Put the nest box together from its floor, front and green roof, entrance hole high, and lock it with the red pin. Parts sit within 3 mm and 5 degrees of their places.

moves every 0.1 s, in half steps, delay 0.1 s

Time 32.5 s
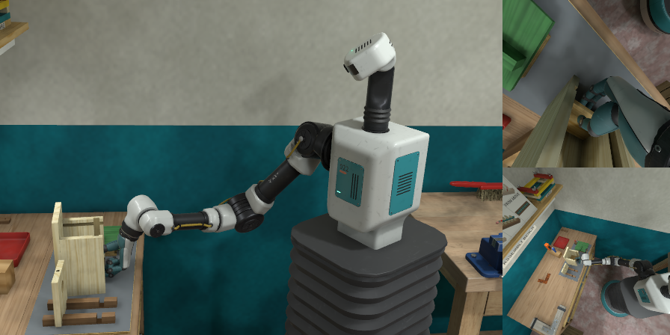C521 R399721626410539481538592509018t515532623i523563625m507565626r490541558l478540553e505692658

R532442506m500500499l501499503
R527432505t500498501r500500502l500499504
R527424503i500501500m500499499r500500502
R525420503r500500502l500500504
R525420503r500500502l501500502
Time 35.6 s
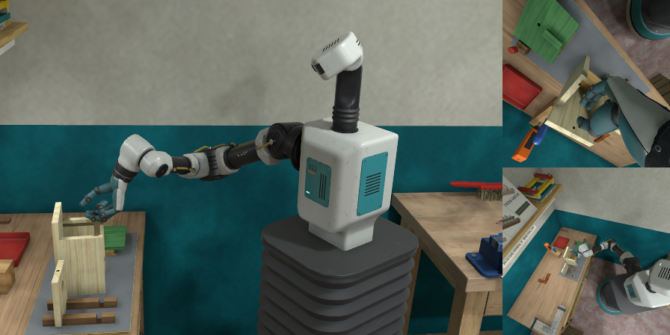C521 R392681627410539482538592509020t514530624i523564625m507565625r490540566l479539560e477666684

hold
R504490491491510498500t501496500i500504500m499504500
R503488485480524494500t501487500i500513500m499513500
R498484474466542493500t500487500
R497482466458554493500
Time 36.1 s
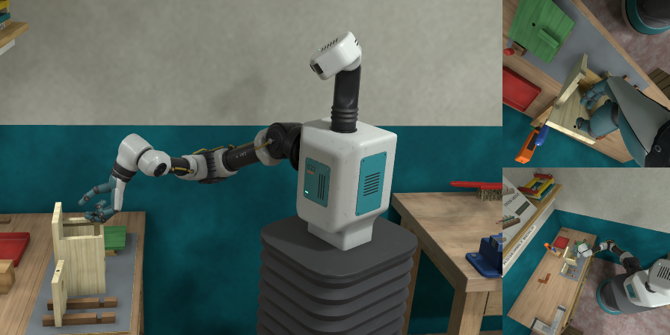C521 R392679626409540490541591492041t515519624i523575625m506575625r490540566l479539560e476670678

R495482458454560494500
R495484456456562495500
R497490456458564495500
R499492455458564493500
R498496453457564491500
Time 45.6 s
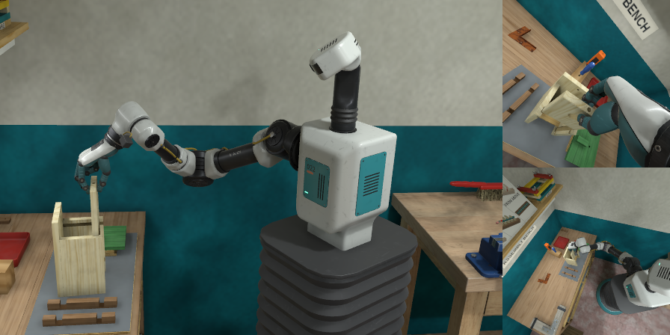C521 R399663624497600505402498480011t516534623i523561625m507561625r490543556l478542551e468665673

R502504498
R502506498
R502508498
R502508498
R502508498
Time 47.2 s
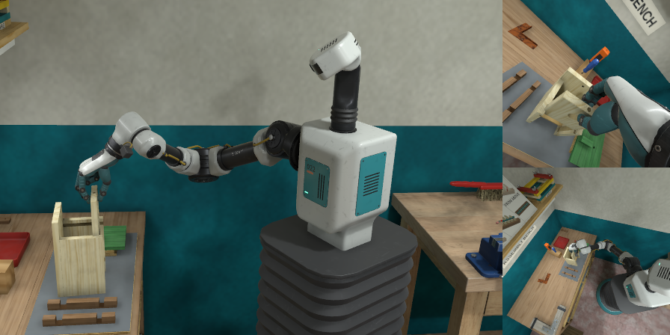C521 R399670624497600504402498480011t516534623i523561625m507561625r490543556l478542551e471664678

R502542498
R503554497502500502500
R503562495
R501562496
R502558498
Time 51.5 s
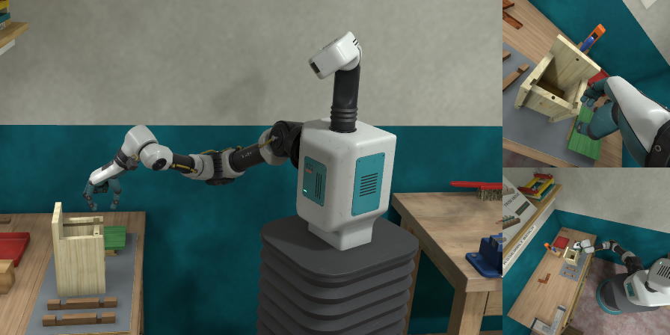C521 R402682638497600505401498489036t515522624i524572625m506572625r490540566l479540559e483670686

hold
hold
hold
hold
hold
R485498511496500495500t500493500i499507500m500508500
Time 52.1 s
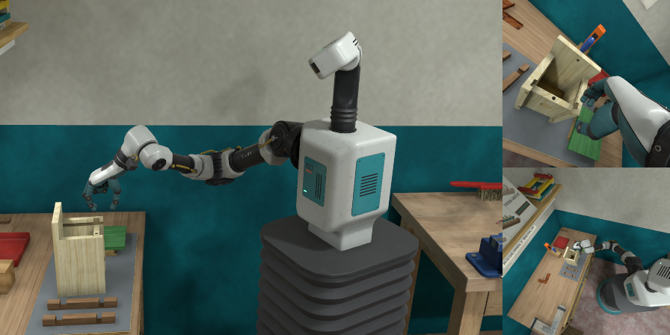C521 R402682638497600505401498489036t515522624i524572625m506572625r490540566l479540559e483670686

R467504529491500490500
R449516551481500485500
R442530564474498483500
R445544567468498483500
R457554563464496486500
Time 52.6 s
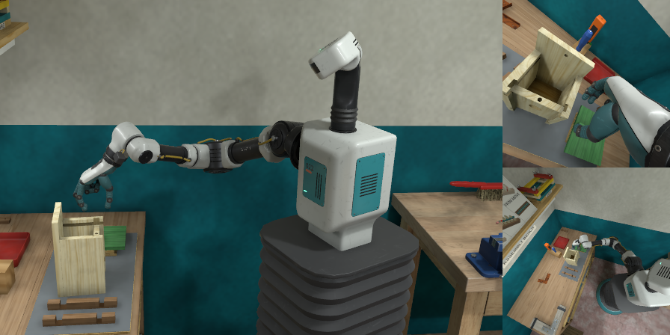C521 R392687647508599492401507488050t514515624i523579625m506580625r490540566l479540559e481659692

R472562559464496490500
R482564558463496495500
R493566561462498499500
R501566565461502502500
R512566565464504505500
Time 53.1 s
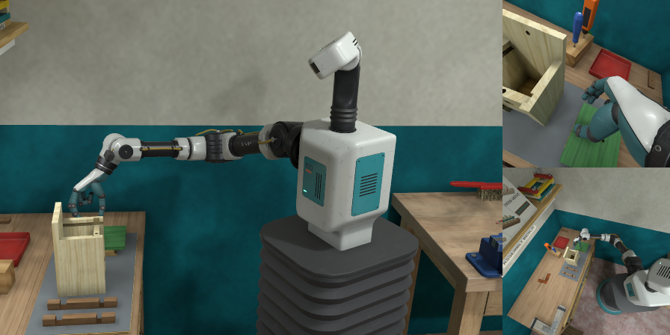C521 R386703661516591462402509482050t514515624i523579625m506580625r490540566l479540559e483654696

R516562560464506507500
R517550547471508507500
R514534533479506506500
R511516515489504504500
hold
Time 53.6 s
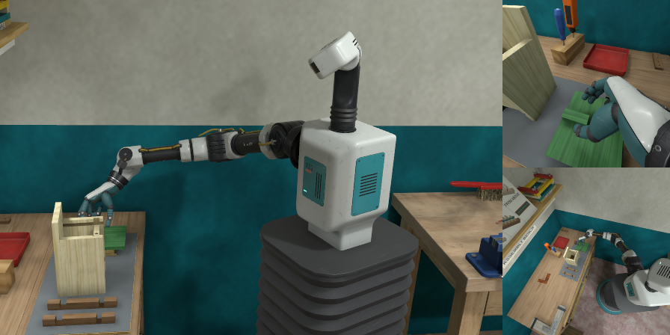C521 R388716673509579439401500486050t514515624i523579625m506580625r490540566l479540559e485655697

hold
hold
R503496497
hold
R506498498
hold
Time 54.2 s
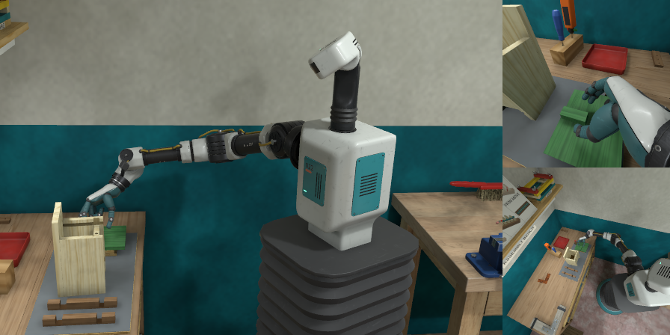C521 R389716673509579439401500486050t514515624i523579625m506580625r490540566l479540559e485655697

hold
hold
R504510493t501505500i500495500m500495500
R503524491t501511500i500489500m500489500
R503534489t500513500i500488500m500488500
R503530489499498502500t500511500i500488500m500488500
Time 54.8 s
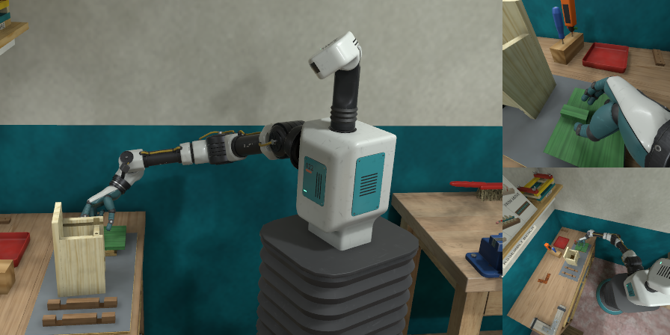C521 R389720672509579439401500486035t515522624i523571625m506572625r490540566l479540559e485659695

R503520491t500500499i500499500m500499500
R505506494500500500500t501506498i500496499m500496499r500500499l500500499
Rt501514496i499493498m500494498r500500497l500500497
Rt502519494i499490497m500491497
Rt501514496i499493498m499494498r500500497l501501498
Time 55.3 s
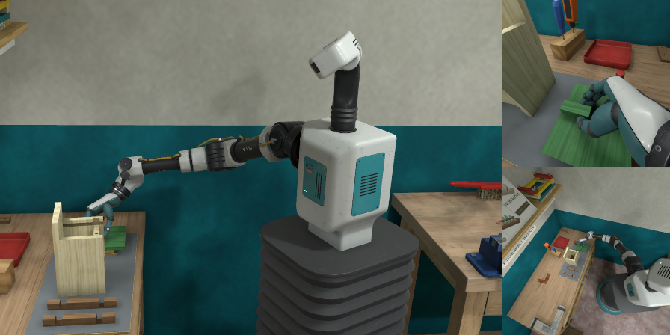C521 R389723671509579439401500485018t515531623i523563625m507564624r490540564l478540557e484662693

Rt501511497i499494498m499495498r500500497l501501498
Rl501501498
Rt501514496r500500497l500500498
Rt502516495i499493498m500494498l500500498
Rt502517495i499492498m500493498r500501497l500500498
Rl500501498
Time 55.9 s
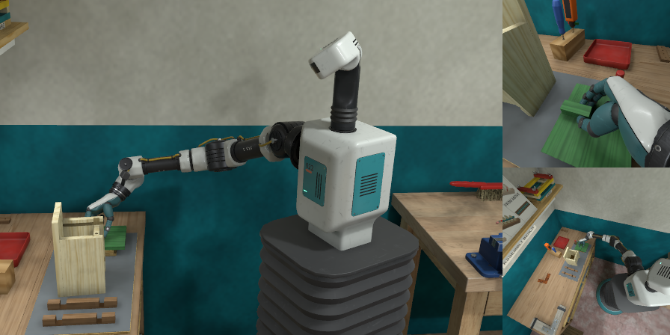C521 R389723671509579439401500485017t515531623i523563625m506563624r490540559l479541553e484662693

R503490497t501516495r500501498l500501498
R503480497502500499500r500501498
R500464492506504494500t501513496i500492498m499493498
R498448480514510485500t502515495m499492497r500501499
R497444470523518478500t502516495i499491497r499502499
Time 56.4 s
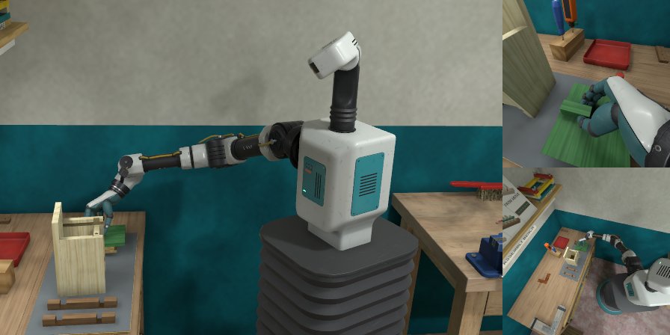C521 R388717669512582443401507490017t515531623i524563625m506564625r490542556l478542551e485658696

R501454462531526478500m500491496
R505466463533532479500t503516495
R514476464535538483500
R524480468536544489500
R536482468534548496500
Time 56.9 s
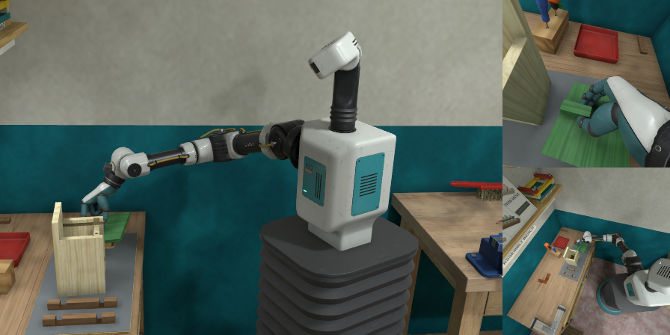C521 R391712662512592463404520519017t515531623i523563625m507564625r489543555l478542551e487656699

R547480469532550503500
R558478470530552508500
R566476469524554516500
R575472465516554524500
R579468459507552531500
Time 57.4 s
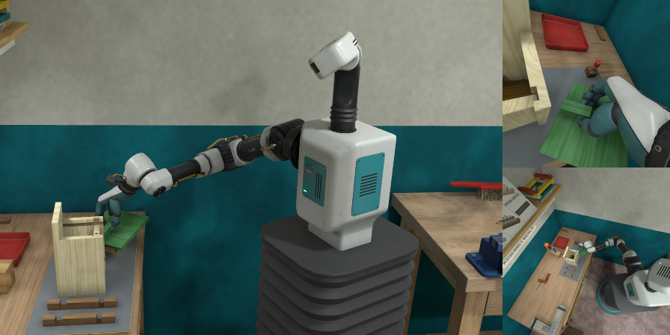C521 R404708656491598483421503561017t515531624i523563625m507563625r489543555l478542551e494665698

R576464456498548534500
R571460451488544537500
R561458448481540541500
R552460444477538541500
R543460441474538539500
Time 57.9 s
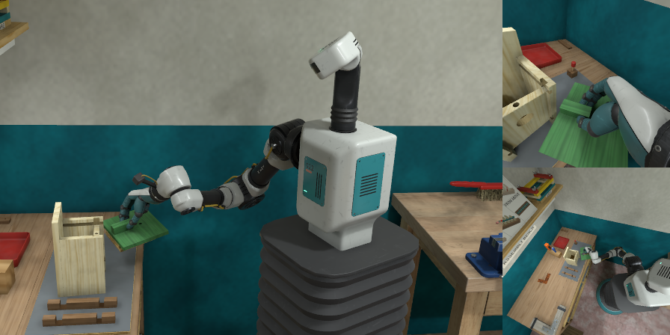C521 R419698644454587483450490586017t515531624i523563625m507563625r489543555l478542551e508694678

R537458436474538539500
R530456434476538539500
R524458434478536538500
R508466445484528528500
R496476459491518517500
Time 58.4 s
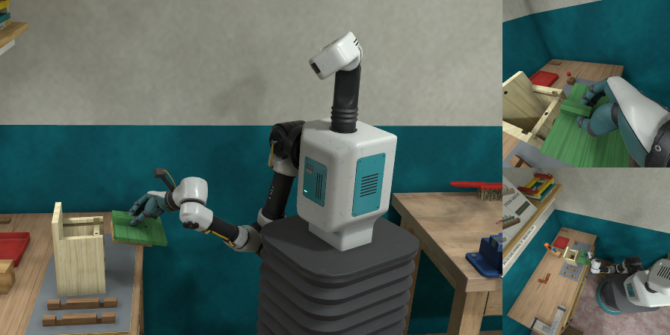C521 R424688630426565486480498598017t515531624i523563625m507563625r489543555l478542551e521709636

R492486480497508509500
hold
hold
hold
R503494497
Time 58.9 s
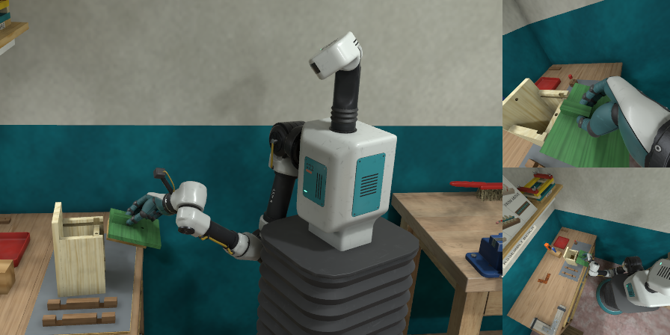C521 R423687627423562488484499599017t515531624i523563625m507563625r489543555l478542551e521709631

R499492498499502496500
R496490499500504487500
R494490500502504485500
hold
R501494498501502496500
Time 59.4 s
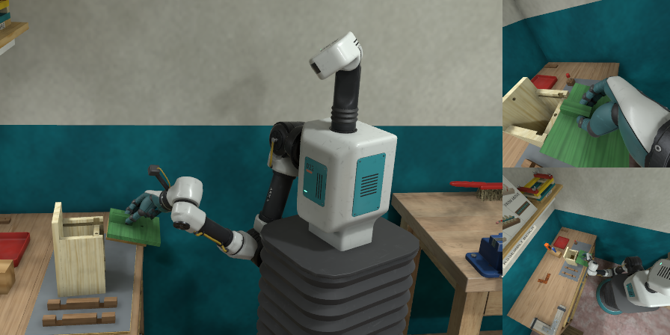C521 R421686627427568490486500599017t515531624i523563625m507563625r489543555l478542551e515708629

R504494499
hold
R502496499
R499498498
R495498497
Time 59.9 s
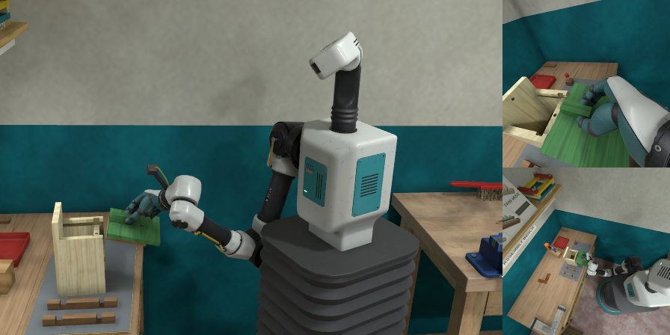C521 R421686627428568490487500599017t515531624i523563625m507563625r489543555l478542551e514708629

R491498497
R491496497
R494496494
R498496492502496501500
R497496497502492499500
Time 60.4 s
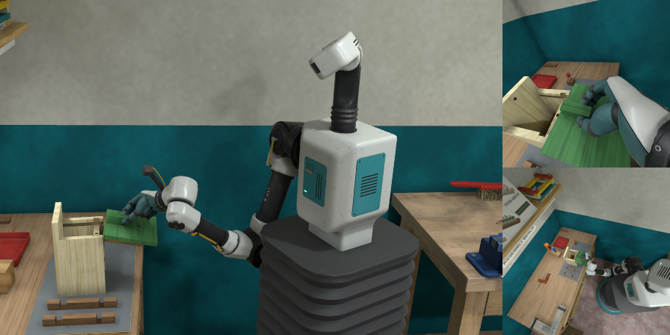C521 R419687627428568490486499599017t515531624i523563625m507563625r489543555l478542551e513707629

R495496504500488500500
R495496504499492496500
R495498504502496493500
R493494498503500489500
R491488497504500484500
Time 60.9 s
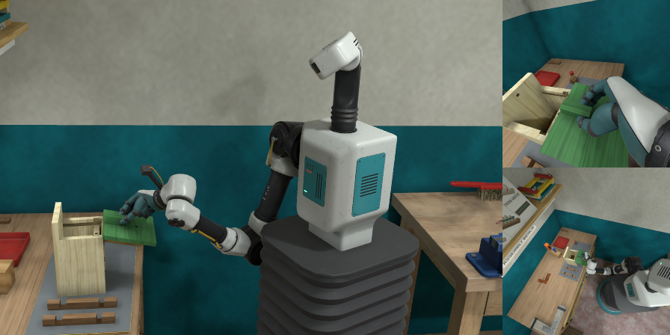C521 R417687627432572487481499598017t515531624i523563625m507563625r489543555l478542551e510707632

R490484495503502482500t503517494i499493498
R488484495505502482500
R486484494505500482500
R484484495503500482500
R491486497502500487500
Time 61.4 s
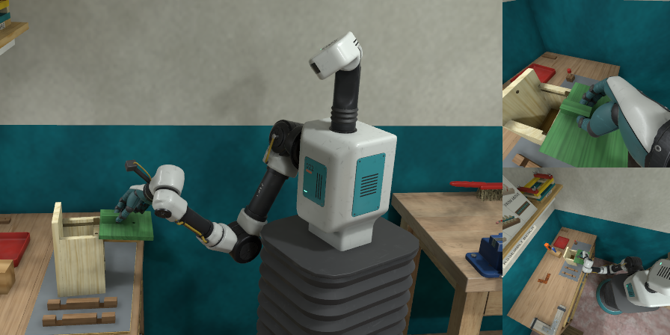C521 R414685626443581490481499598017t516531623i523563625m507563624r489543555l478542551e499702628

R498490499
hold
hold
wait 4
R502494501
hold
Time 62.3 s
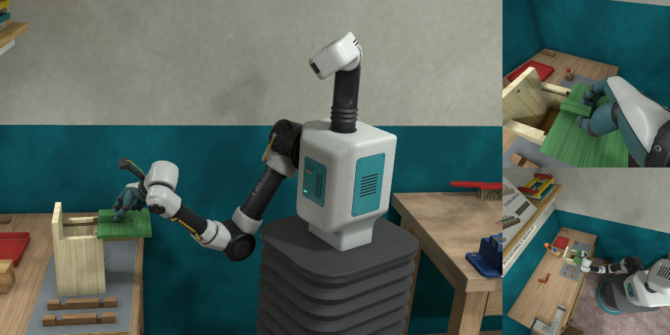C521 R414684626445583490481499598017t516531623i523563625m507563624r489543555l478542551e497701628

hold
R504496499
hold
R499496498
R493496498501498498500
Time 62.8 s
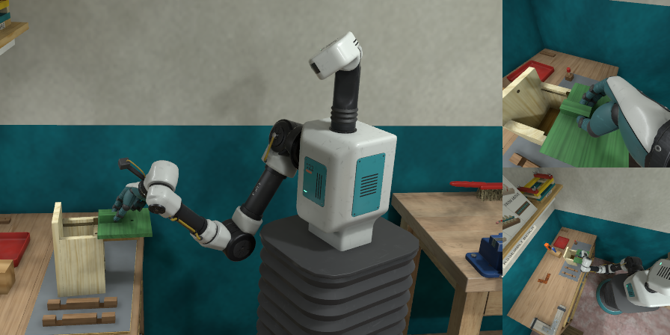C521 R413684626445583490481499598017t516531623i523563625m507563624r489543555l478542551e497701628

R489496497
R489496497
R491496497
R491496497
R491496497
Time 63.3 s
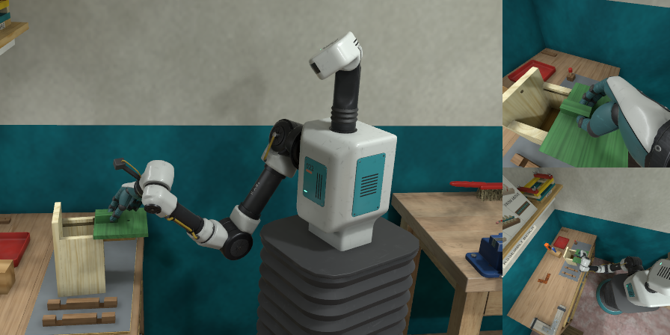C521 R410684626446584490480499598017t516531623i523563625m507563624r489543555l478542551e494700628

R491496497
R491496497
R491496497
hold
R499496498
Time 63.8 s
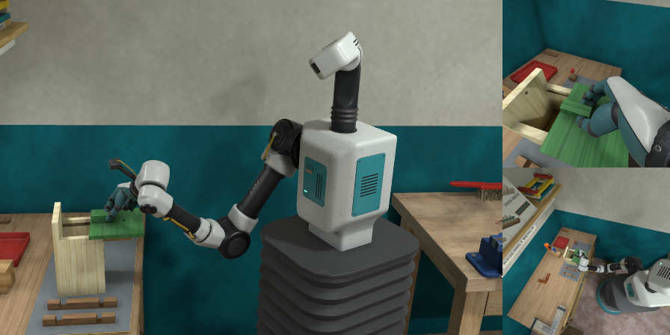C521 R408684625446584490480499598017t516531623i523563625m507563624r489543555l478542551e493699627

hold
hold
R486496496
R469496493500498500500
R457496490
R455496491
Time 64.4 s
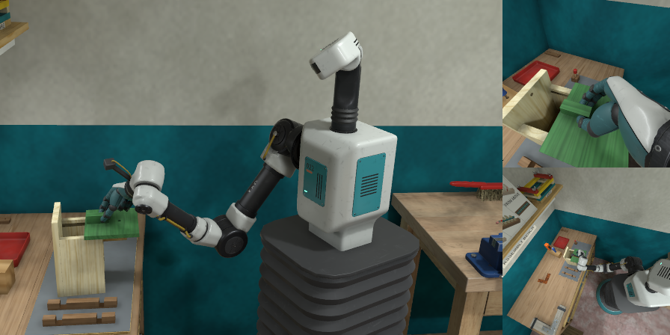C521 R403684624446584490479498598017t516531623i523563625m507563624r489543555l478542551e489697627

R457496490498498501500
R457496490498496501500
R460496491
R464496490501498502500
R470496492
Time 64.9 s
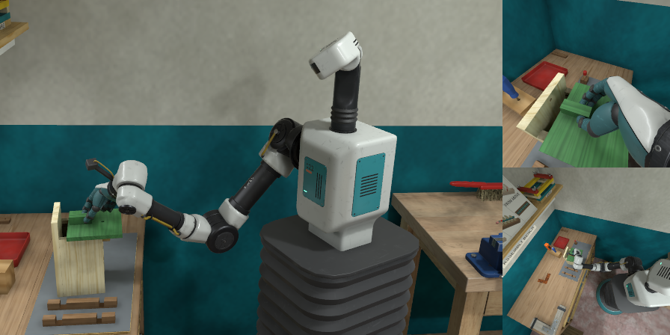C521 R392684622447584488477499597017t516531623i523563625m507563624r489543555l478542551e483693625

R475496493
R486496496
hold
Rt501517495
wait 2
Rt501509497i500496499m500496498
Rt500500499i500499500m500499500
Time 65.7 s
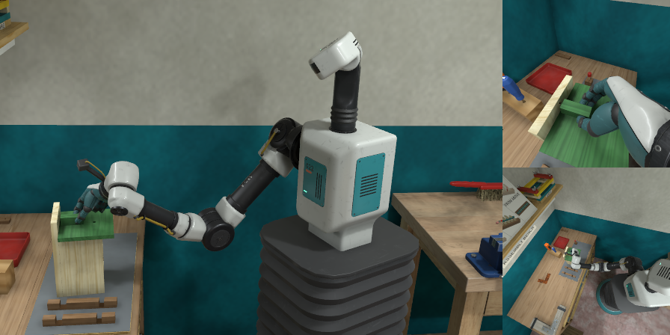C521 R388684621446583488477499597018t516531624i524563625m507563624r489543555l478542551e482691624

Rt500498500i500502500m500502500
Rt500496500i500504500m500504500
Ri500504500m500504500
Rm500503500
Rt500498500i500502500m500502500r500499502l500499501
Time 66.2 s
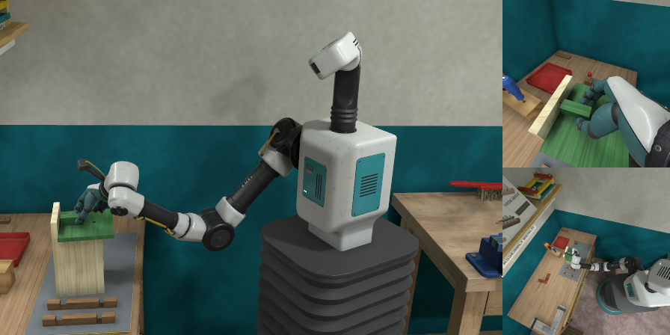C521 R388684621446583488477499597027t515526623i524568625m507568625r489543556l478542551e482691624

R502496499r500498506l501498505
R506488500t500493501i500507500m500507501r500498504l500499504
R513470502t500493501r500499506l501499506
R518456503r500499505
R520450502r500499505l501499503
R517460501r500500502
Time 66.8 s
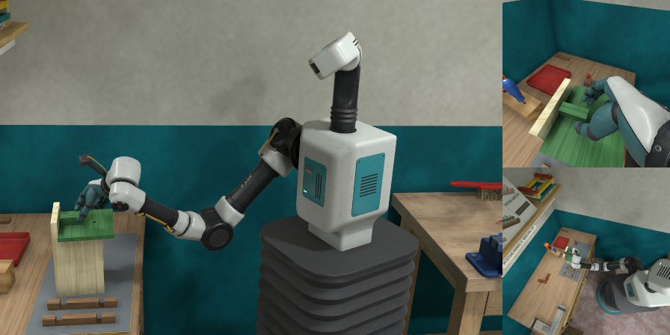C521 R390679622446583488477499597041t515519624i524575625m507575625r490540564l479539558e480690623

R511476501l500500501
hold
hold
hold
Rt500499500i500502501
Rt500493501i499509502m499490495
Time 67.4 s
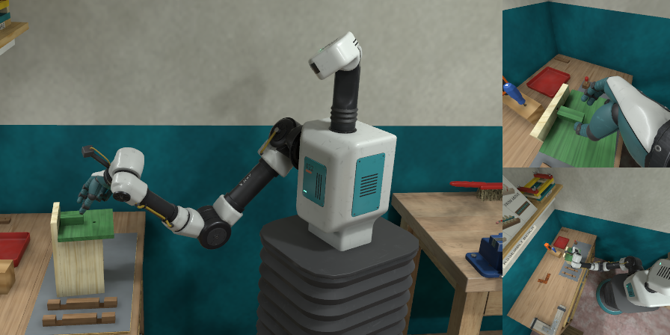C521 R392675622446583488477499597042t515518624i524576625m507575625r490541566l478539560e479689623

Rt500482501i496520501m498477480
Rt500476500i493524499m499472461
Rt500477498i494519497m501481458
Ri496510497m501494474
Rm501499490
